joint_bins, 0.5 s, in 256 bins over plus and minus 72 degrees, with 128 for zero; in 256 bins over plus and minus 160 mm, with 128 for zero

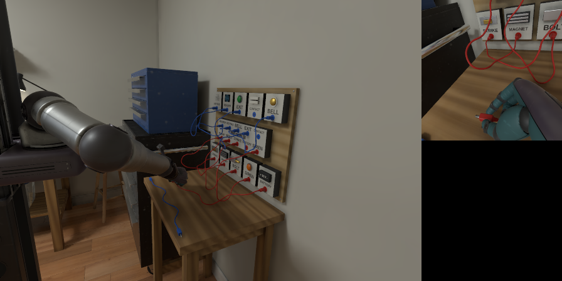R joints 65 98 58 112 49 -10 -97, 485 110 45, -9 71 -70, 99 10 -3, 1, tips 15 34 124, 16 57 126, 7 44 67, -10 40 60, -21 40 54. Torso joints 729. Base. Camera 200 -785 456, 46 86 -23, 89 -46 4

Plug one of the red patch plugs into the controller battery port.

138 136 148 138 121 89 156 0 129 129 128 128 128 128 128 129 127 127 130 128 128 129 127 127 128 128 128
